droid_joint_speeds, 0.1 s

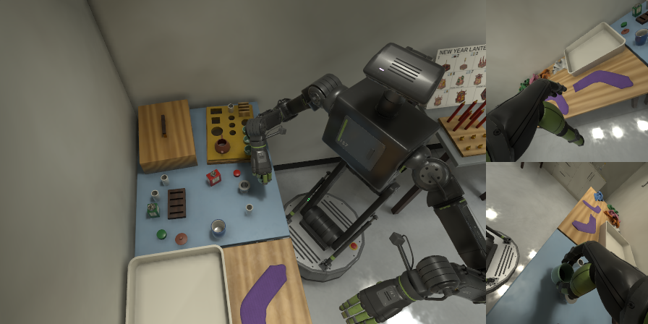R joints -7 33 7 133 66 -92 -37, 307 -214 120, 1 1 -100, 42 91 1, 37, tips 15 18 125, 24 68 125, 6 70 125, -10 42 56, -22 42 51. L joints 47 69 -16 117 78 -91 17, 435 338 344, -1 1 -100, -96 29 1, 96, tips 15 12 123, 21 -106 124, 4 -106 125, -13 -107 122, -28 -104 102. Torso joints 460. Base. Camera 773 257 1236, -33 -43 -84, -80 60 0

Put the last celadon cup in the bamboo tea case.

[-0.84, -0.14, 1.10, 0.28, 0.05, 0.13, 0.19, 0.77, 0.000, 0.000, 0.000, 0.000, 0.000, 0.000, 0.000, 0.000, 0.000, 0.000, 0.000, 0.000, 0.000, 0.000, 0.000, 0.02, -0.01, 0.00, 0.00, 0.00, -0.02, 0.00, 0.00, 0.000, 0.000, 0.000, 0.000, 0.000, 0.000, 0.000, 0.000, 0.000, 0.000, 0.000, 0.000, 0.000, 0.000, 0.000, -0.005, 0.000, 0.000, 0.00]
